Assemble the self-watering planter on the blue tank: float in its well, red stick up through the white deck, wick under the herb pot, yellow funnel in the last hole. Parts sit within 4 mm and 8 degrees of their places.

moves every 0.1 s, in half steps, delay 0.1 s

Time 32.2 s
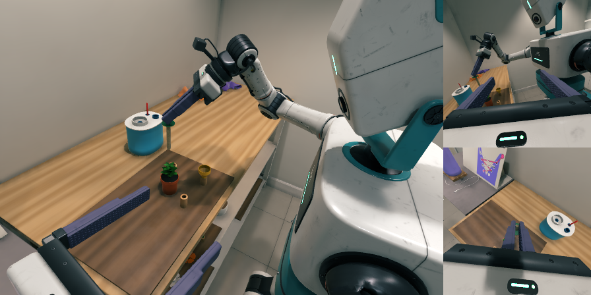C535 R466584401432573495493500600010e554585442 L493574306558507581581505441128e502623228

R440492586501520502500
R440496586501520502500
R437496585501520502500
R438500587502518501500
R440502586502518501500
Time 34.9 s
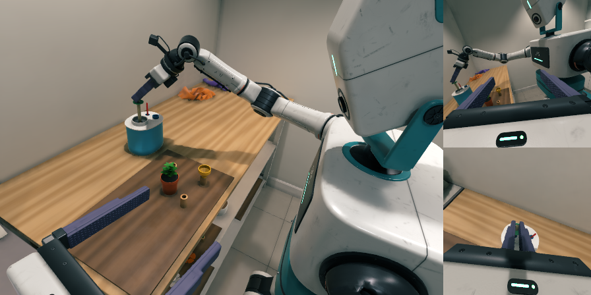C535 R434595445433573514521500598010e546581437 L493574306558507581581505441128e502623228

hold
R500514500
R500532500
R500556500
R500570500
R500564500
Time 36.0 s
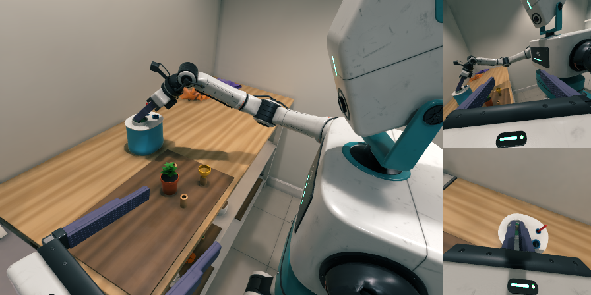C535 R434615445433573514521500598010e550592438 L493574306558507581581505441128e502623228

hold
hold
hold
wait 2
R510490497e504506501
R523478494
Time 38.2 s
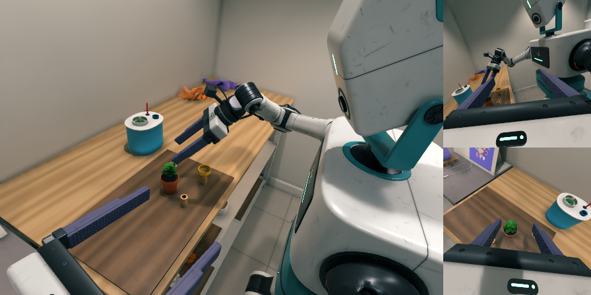C535 R478612394430571495493500600087e569601446 L493574306558507581581505441128e502623228

R497524490
R496514499
hold
hold
R500500500
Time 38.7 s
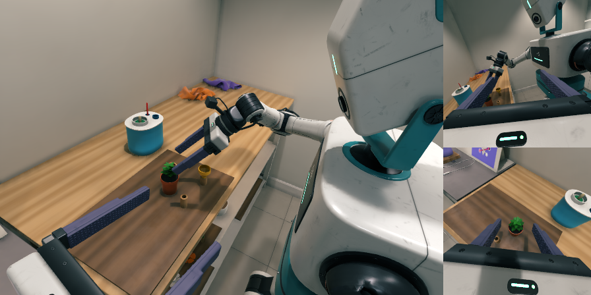C535 R479617391430571495492500600087e569604445 L493574306558507581581505441128e502623228

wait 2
R496512499
R489524499500500500494
R483540498
R479554499498500501490
R477560500
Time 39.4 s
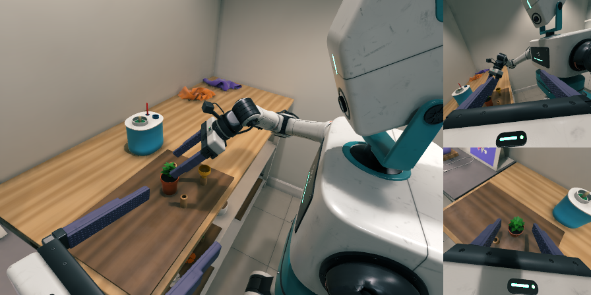C535 R476622391430571495492500600087e569606444 L493574306558507581581505441128e502623228

R477558500500500500488
R481548497
R485536498
R490526501
R494518500
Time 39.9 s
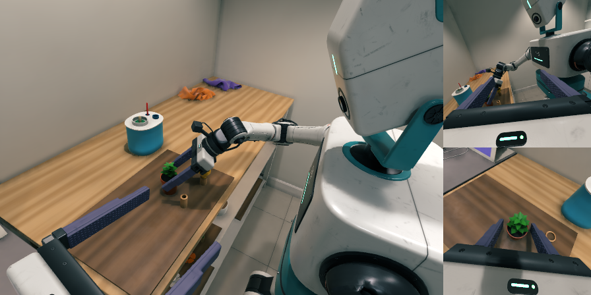C535 R470637390430571494492500600075e571613441 L493574306558507581581505441128e502623228

R498510499
hold
R500500500
R500500500500500500469
hold
hold
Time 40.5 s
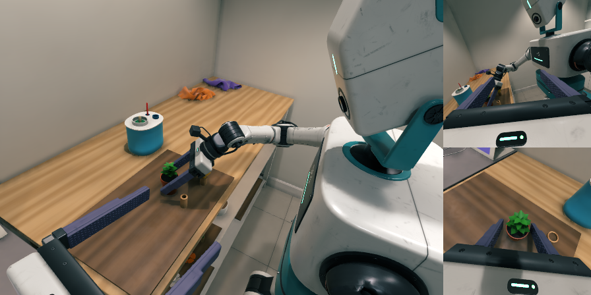C535 R470639390430571494492500600075e571614441 L493574306558507581581505441128e502623228

hold
hold
hold
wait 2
R498484501
R497466503
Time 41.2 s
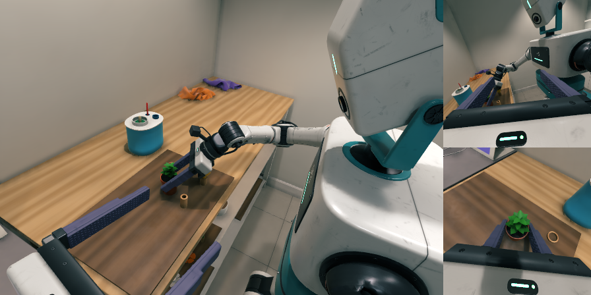C535 R470638390430571494492500600056e570613441 L493574306558507581581505441128e502623228

R490442515
R481424530
R467422548499504498500
R457428565500510500500
R450438575500514500500
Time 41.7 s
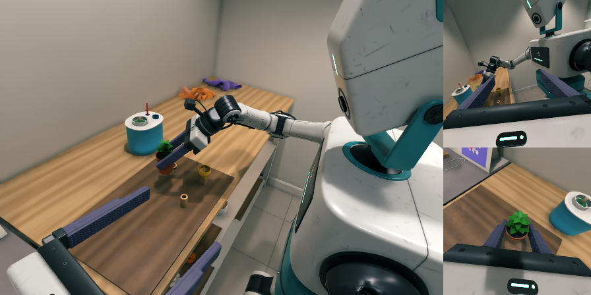C535 R464621398431572496494501600056e565606443 L493574306558507581581505441128e502623228

R447446582500516500500
R446452585501516502500
R444456585501516502500
R442458588502518501500
R444460585502518501500
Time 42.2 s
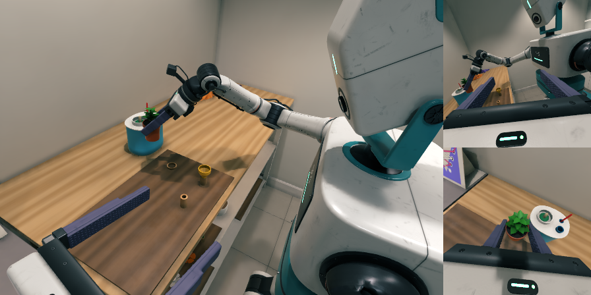C535 R447606424431572507510501599056e555594441 L493574306558507581581505441128e502623228

R444462585502516501500
R447466582501516502500
R454478570
R464490553503504503500
R480502532
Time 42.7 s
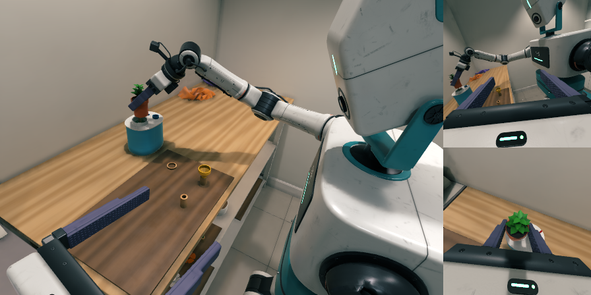C535 R434599444432572514521501598056e547584437 L493574306558507581581505441128e502623228

R491510515
R495510505
hold
hold
hold
R502508499
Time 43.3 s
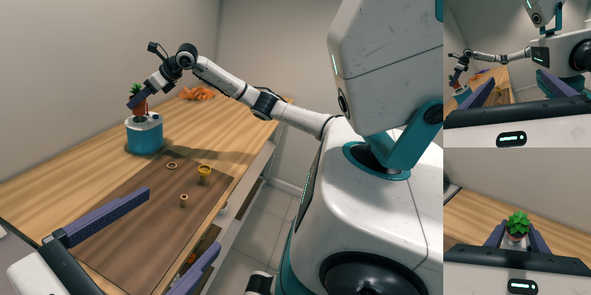C535 R432600446432571515521500598056e546585436 L493574306558507581581505441128e502623228

R502516499
R502520499
R500520500
R500520500
R500522500
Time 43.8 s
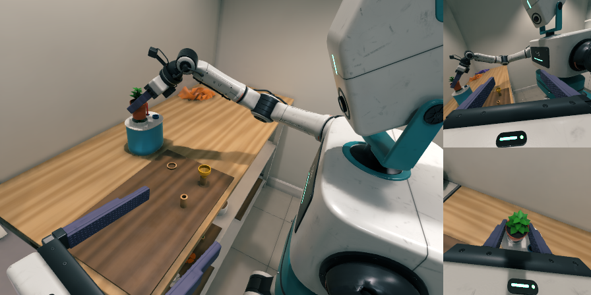C535 R433605445432571515521500598056e548588437 L493574306558507581581505441128e502623228

R500520500
R500516500500500500517
hold
R500502500
hold
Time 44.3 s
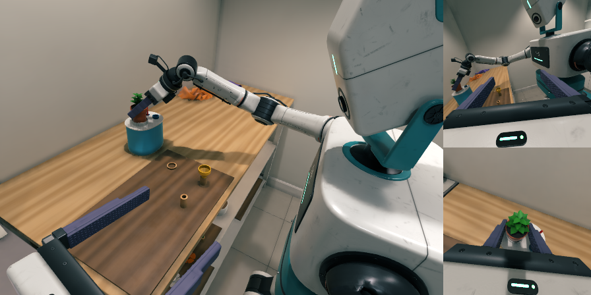C535 R433609446432571515521500598056e548590437 L493574306558507581581505441128e502623228

hold
hold
hold
hold
R512490497
R525476493
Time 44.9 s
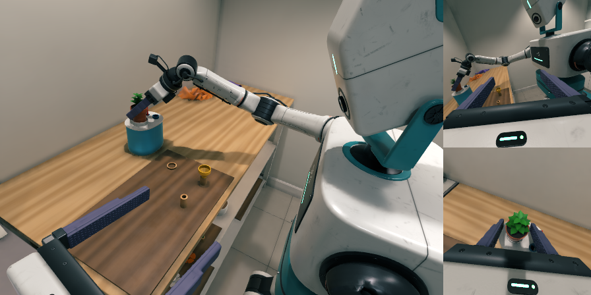C535 R434608445432572515521500598073e549589437 L493574306558507581581505441128e502623228

R542456493
R557442489
R569444480
R577456469499498498500
R586480457498496494500
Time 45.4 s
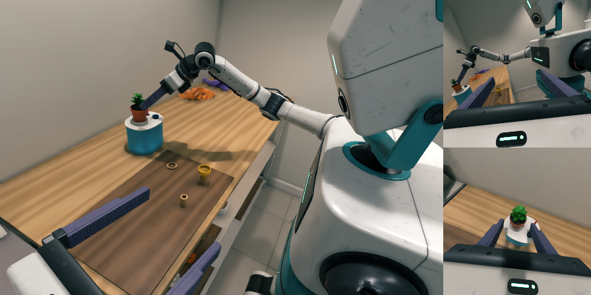C535 R448596441431571515521500598073e556587443 L493574306558507581581505441128e502623228

R592504447497494490500
R590522441496494486500
R589534437498492484497
R587540436498490484500
R585542436496490485500
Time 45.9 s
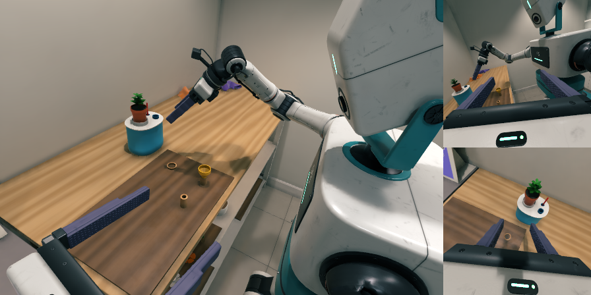C535 R475600424438578510514499599073e570590450 L493574306558507581581505441128e502623228

R585544436496492485500
R585544436498492484500
R583548437498490484500
R577550440496492485500
R561550449
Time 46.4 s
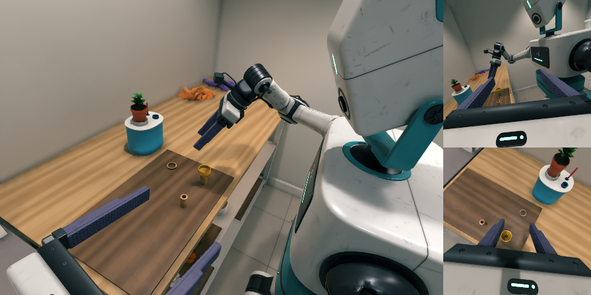C535 R497613407448585504507500600070e577594452 L493574306558507581581505441128e502623228

R542548462498498494497
R520540480
R502528493
R498516499
hold
